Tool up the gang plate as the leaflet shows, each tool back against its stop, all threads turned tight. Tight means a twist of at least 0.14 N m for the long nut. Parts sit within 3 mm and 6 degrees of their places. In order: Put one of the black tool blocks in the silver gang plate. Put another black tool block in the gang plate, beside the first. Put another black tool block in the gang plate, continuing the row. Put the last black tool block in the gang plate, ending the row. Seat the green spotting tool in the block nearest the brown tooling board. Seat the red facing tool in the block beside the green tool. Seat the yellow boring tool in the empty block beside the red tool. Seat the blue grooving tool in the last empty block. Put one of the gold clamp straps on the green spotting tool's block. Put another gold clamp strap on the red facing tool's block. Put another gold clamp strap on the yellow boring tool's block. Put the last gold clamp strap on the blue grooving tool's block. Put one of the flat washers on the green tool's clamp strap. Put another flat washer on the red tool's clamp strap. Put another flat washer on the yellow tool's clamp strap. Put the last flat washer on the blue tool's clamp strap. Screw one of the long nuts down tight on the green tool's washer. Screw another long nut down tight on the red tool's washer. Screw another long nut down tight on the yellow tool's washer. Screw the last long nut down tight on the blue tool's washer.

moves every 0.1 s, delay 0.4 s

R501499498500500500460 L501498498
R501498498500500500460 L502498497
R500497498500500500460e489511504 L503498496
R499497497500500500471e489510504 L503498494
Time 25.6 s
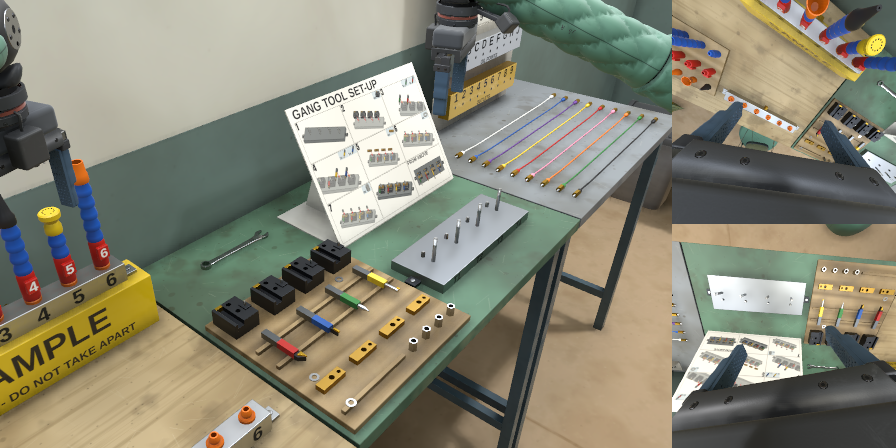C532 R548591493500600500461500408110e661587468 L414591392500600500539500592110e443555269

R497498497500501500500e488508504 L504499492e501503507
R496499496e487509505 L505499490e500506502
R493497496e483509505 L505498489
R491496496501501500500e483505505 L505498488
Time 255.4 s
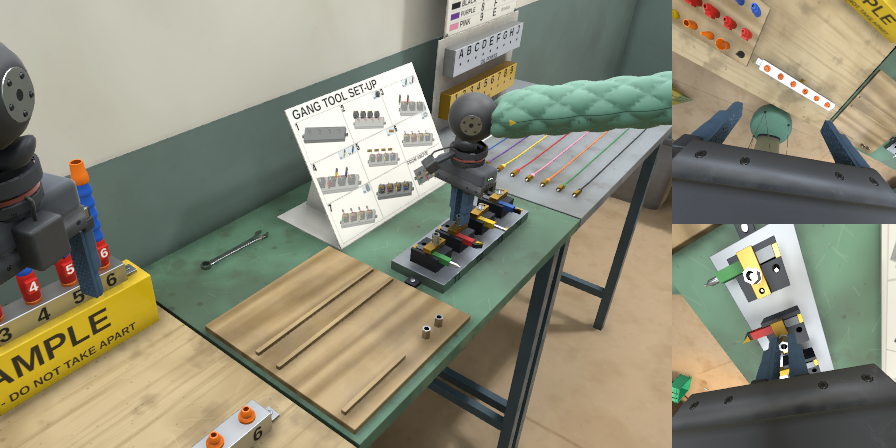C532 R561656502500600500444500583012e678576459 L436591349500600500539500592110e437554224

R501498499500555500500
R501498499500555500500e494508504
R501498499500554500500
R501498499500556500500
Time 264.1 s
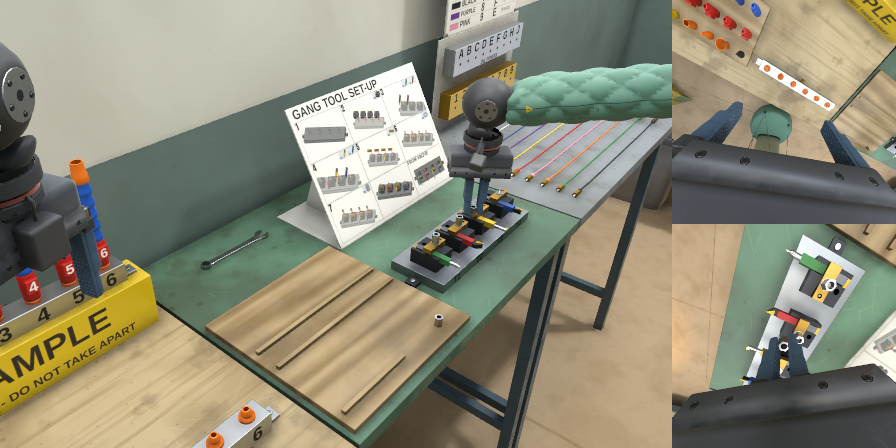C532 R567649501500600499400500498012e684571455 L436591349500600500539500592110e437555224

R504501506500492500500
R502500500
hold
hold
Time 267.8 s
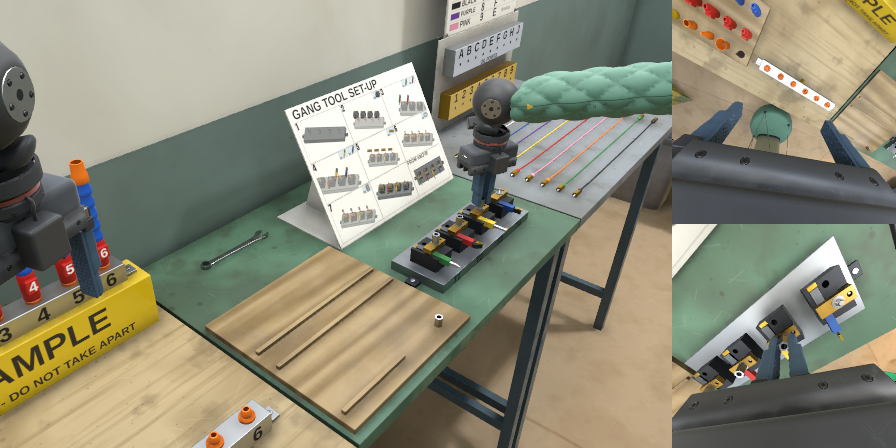C532 R575655518500600500594500533012e682570456 L436591349500600500539500592110e437554224

R501501498500556500500
R501501498500556500500e493506505
R501501498500555500500
R501501498500538500500
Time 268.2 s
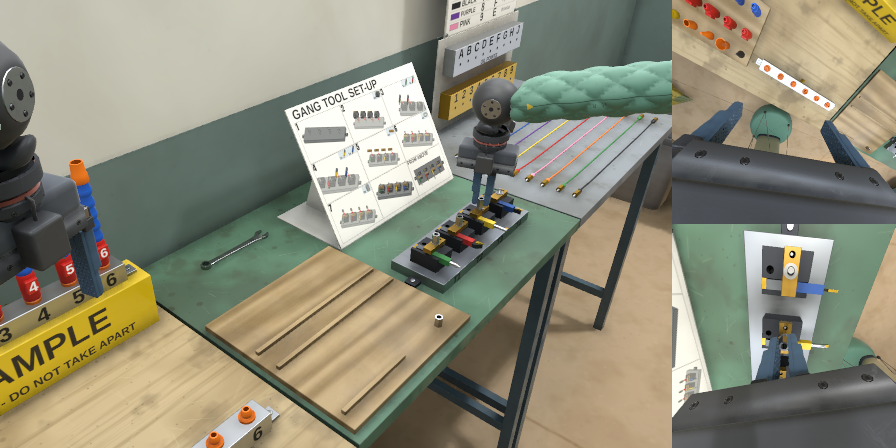C532 R575655518500600501588500452012e682569456 L436591349500600500539500592110e437554224

R501501498500516500500
hold
hold
R501501498500500500510
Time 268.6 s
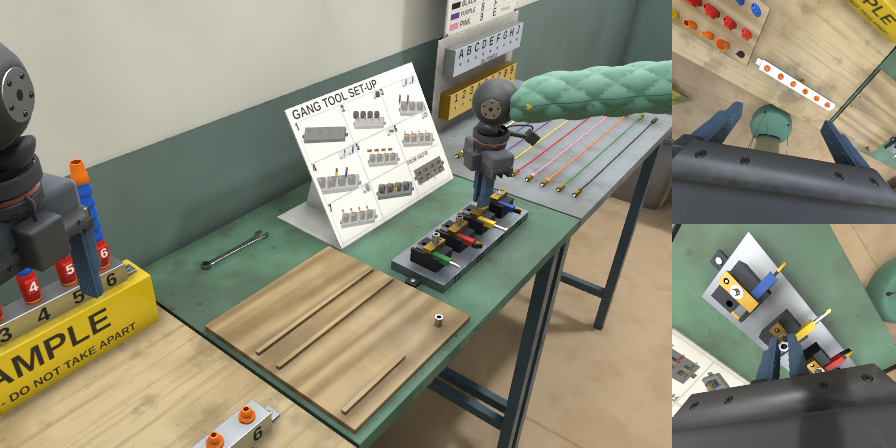C532 R575655518500600500525500403012e682569456 L436591349500600500539500592110e437555224

R501501498500500500509
hold
hold
R501497499500492500500
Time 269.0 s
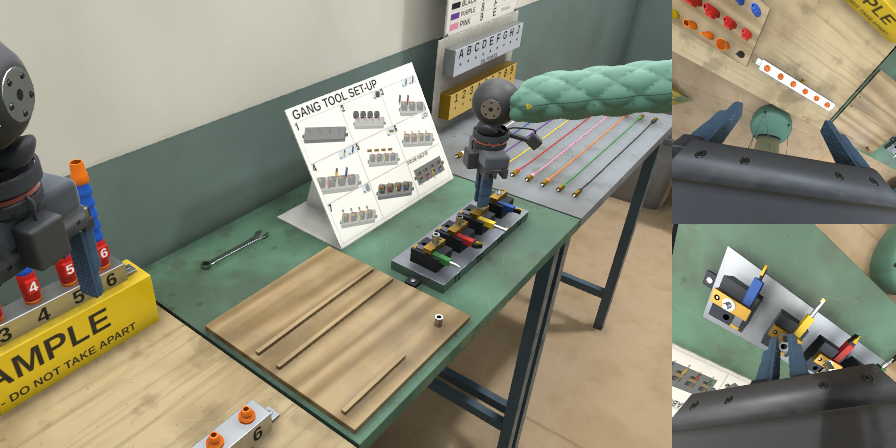C532 R575655518500600500511500401012e681568456 L436591349500600500539500592110e437554224

R500496499500470500500
R500496499500452500500e496509504
R500497499500446500500e495511505
R500497499500444500500
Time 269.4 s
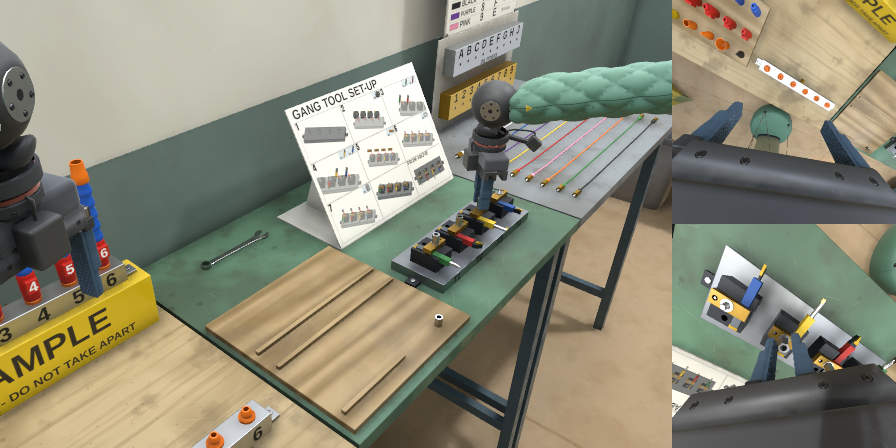C532 R575656518501600500511500401021e681568456 L436591349500600500539500592110e437554224

R501498499500443500500
R501498498500443501500
R501498498500444501500e496510504
R501498499500444500500
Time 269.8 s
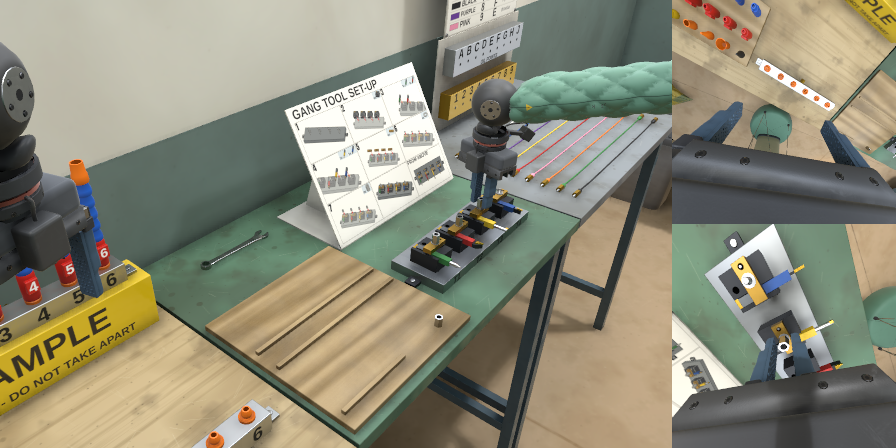C532 R575656518500600500564500423021e682569456 L436591349500600500539500592110e437554223

R500498499500443500500
R500498499500443500500
R500498498500443500500
R501498498500443500500
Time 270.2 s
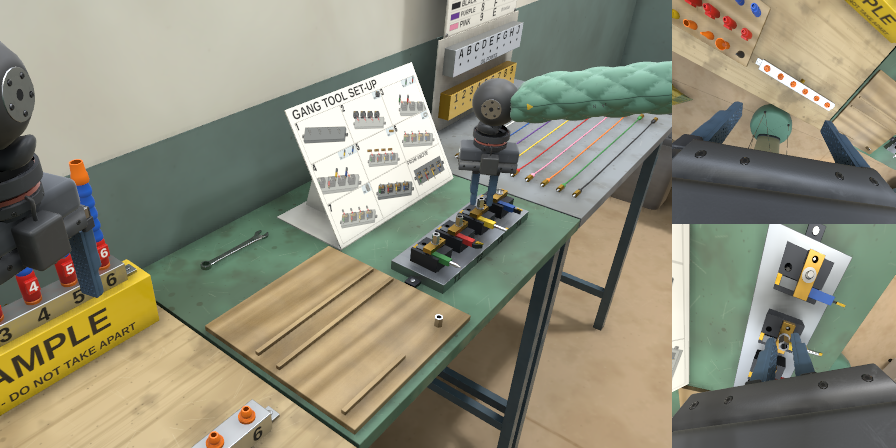C532 R575655518500600500600500496021e682570456 L436591349500600500539500592110e437554223

R501498499500444501500e496510504
R501498499500445501500
R500498499500444500500
R501498498500443500500
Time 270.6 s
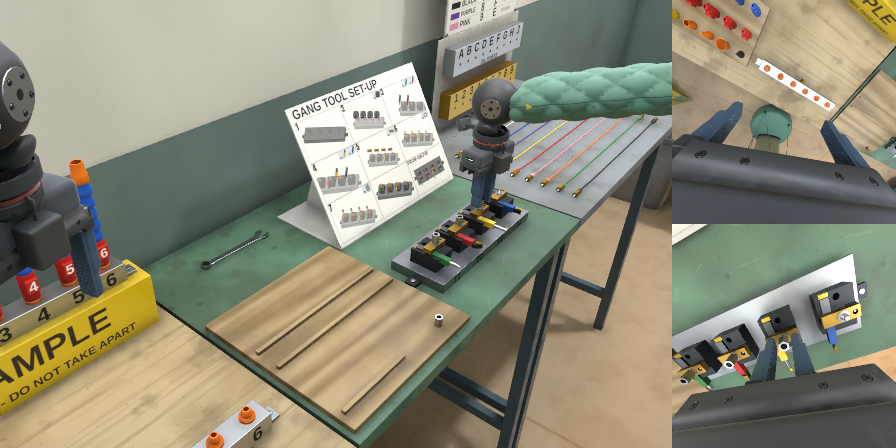C532 R575655518500600500570500572021e682570456 L436591349500600500539500592110e437554224

R500498498500445500500
R500498499500443500500e496510504
R500498499500444500500
R501498499500444500500
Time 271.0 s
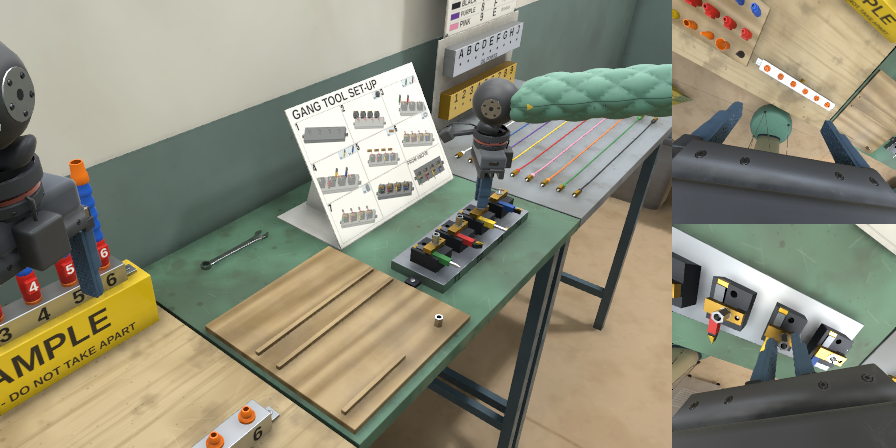C532 R575655518500600500494500600021e682571456 L436591349500600500539500592110e437554223

R501498499500444500500
R501498499500443500500
R501498498500443500500
R501498498500443500500e496510504
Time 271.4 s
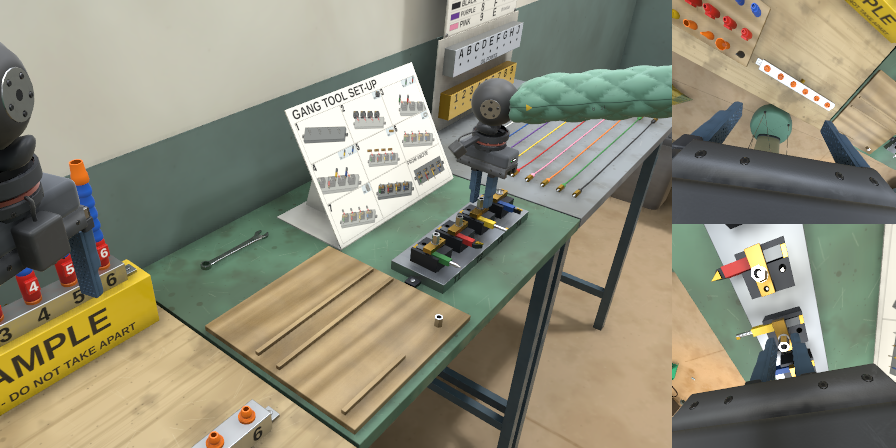C532 R575655518500600500422500563021e682572456 L436591349500600500539500592110e437554223

R500498499500448500479
R500498499500470500500
R501498499500490500500
hold
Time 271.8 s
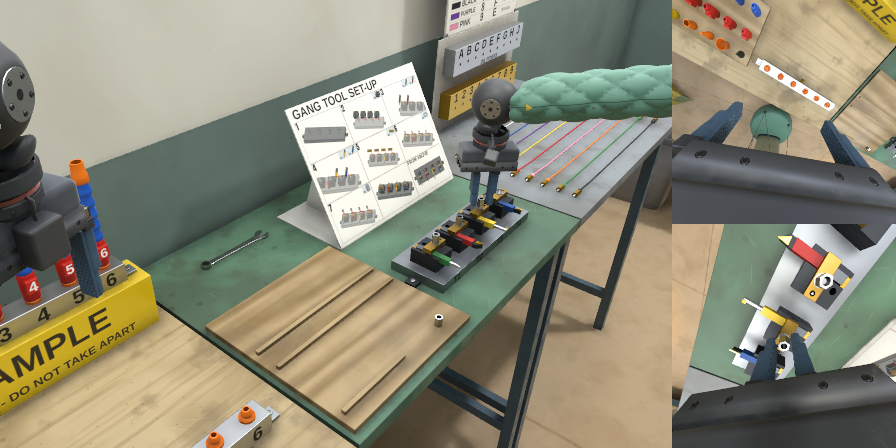C532 R575655518500600500401500486021e682572456 L436591349500600500539500592110e437554223

R501498498500505500500
R501498498500526500500
R501498498500546500500
R501498498500555500500
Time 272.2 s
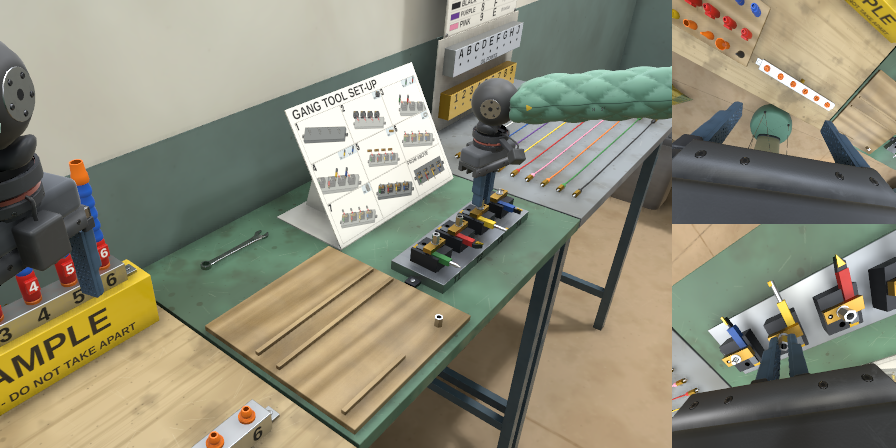C532 R575655518500600500419500441012e683573456 L436591349500600500539500592110e437554224

R501498498500556500500
R501498498500556500500e493507505
R501498498500557500500
R501498498500557500500
